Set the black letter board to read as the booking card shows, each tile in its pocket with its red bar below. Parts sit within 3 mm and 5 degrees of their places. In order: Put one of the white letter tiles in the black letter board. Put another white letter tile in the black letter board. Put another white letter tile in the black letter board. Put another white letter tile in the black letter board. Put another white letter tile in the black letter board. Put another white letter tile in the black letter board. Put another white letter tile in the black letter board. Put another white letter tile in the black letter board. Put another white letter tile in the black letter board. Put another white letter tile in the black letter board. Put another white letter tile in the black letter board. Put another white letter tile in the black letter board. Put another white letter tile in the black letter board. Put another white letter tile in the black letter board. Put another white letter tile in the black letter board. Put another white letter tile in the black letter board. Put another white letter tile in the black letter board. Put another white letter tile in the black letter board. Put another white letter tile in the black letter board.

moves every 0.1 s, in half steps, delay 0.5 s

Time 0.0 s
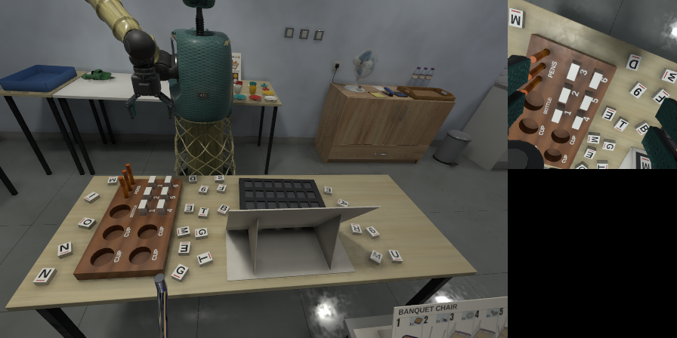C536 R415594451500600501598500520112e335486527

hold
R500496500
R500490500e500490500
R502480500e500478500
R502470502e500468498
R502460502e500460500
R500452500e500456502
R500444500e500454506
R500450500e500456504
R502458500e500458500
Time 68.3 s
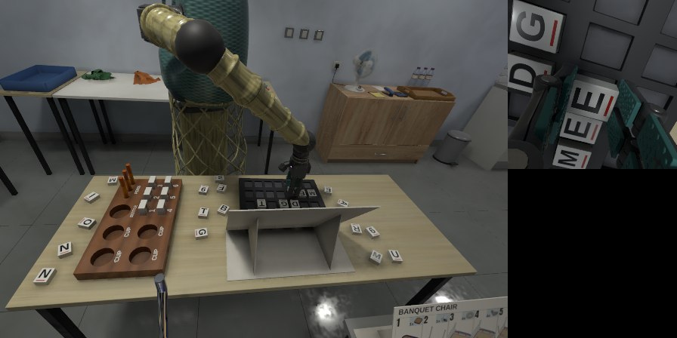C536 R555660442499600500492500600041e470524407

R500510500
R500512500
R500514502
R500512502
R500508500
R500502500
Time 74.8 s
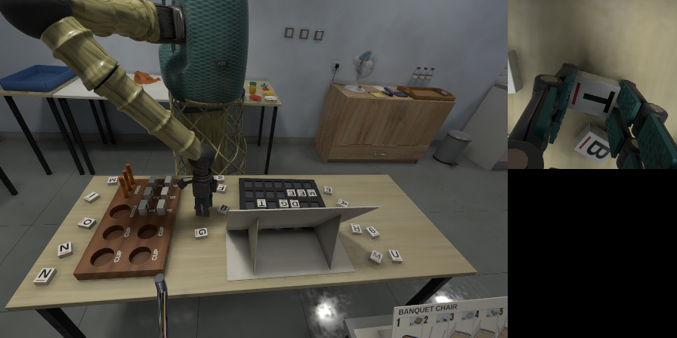C536 R466661410500600500502500600041e393510392

R562488527500426500500e572484505
R562492527500426500500e574486507
R562494527500424500500e580488511
R562496527500424500500e572490511
R562496527500424500500e570494513
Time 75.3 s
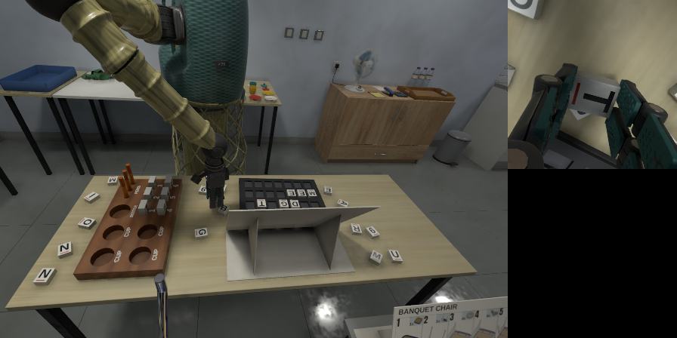C536 R477654414499600500457499590041e405501393

R562498527500426500500e570496515
R562498527500424500500e566498515
R562500527500424500500e562502515
R562500525500424498500e560502517
R562500527500424498500e556506517
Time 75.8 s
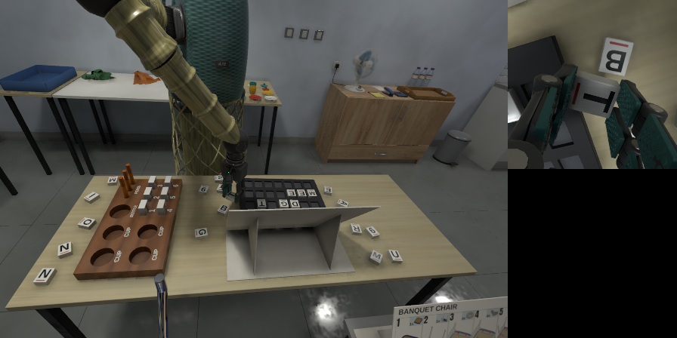C536 R494653421499600500409499540041e426498395

R562498527500424500500e554510517
R562500529500424500500e552512517
R562502527500424500500e550514517
R562504527500424500500e546518515
R562504527500426498500e546520517
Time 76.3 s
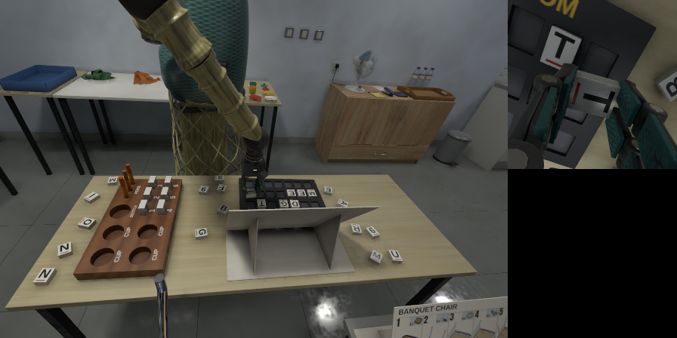C536 R511653428499600500404499471041e444497400

R560506527500426498500e544522516
R558508525502430500500e536526512
R550508521500440500500e532528510
R540512516500452500500
R530516514500462498500
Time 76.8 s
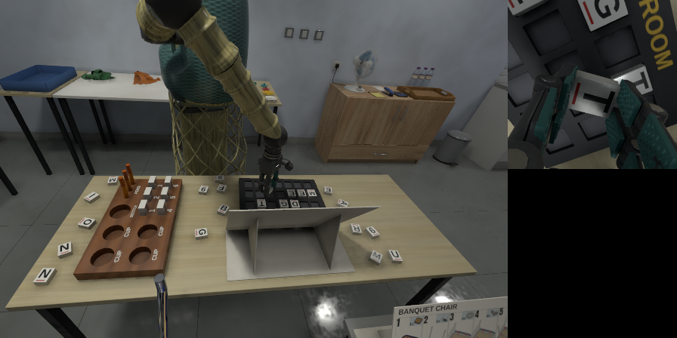C536 R528653435499600500447499415041e458501404

R518522508500478498500
R508524502500490500500
R502518502
hold
R500498500
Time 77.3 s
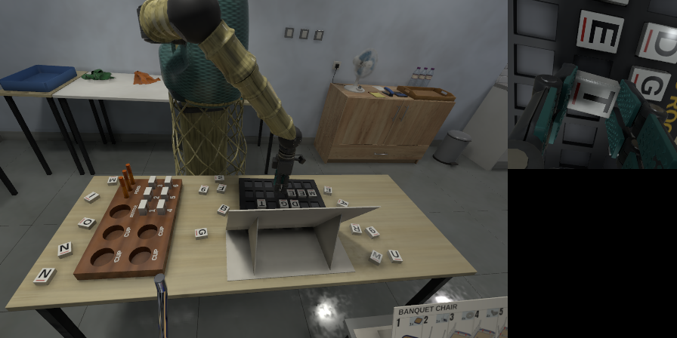C536 R541656441499600500500500400041e468507407

hold
hold
hold
R500504500
R500508500
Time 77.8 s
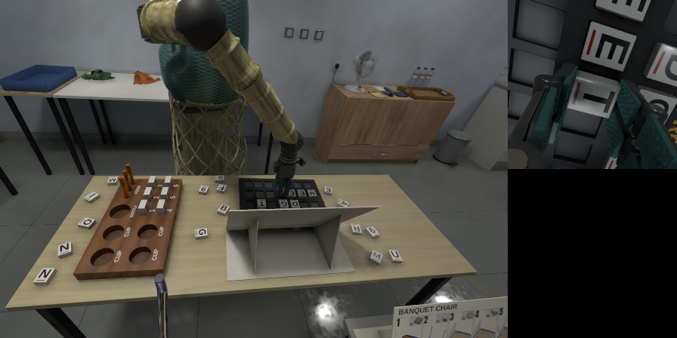C536 R543660441499600500508500400041e471512408

R500510500
R500512500
R500512500
R500512500e500516498
hold
hold
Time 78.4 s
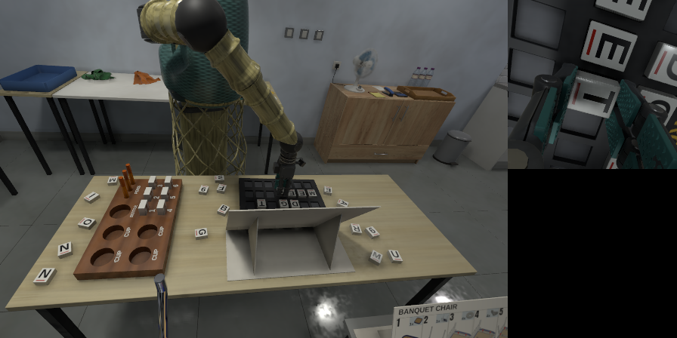C536 R543661441499600500508500400041e471512408

hold
R500500502500500500511
hold
hold
R500500500
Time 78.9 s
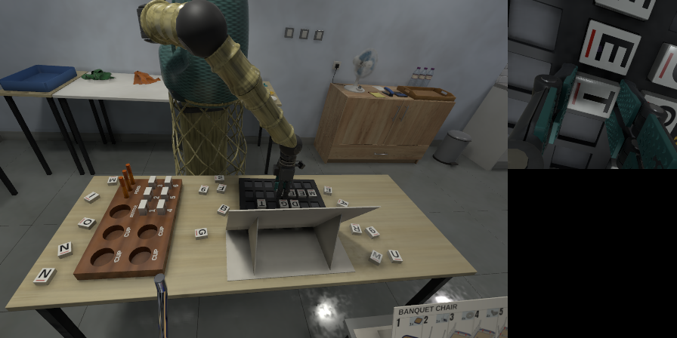C536 R543664441499600500508500400041e471515408

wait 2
R496480500
R486460500
R458450498500502500500
R428452497500504500506e446444481
R400456493500506500500e426444475
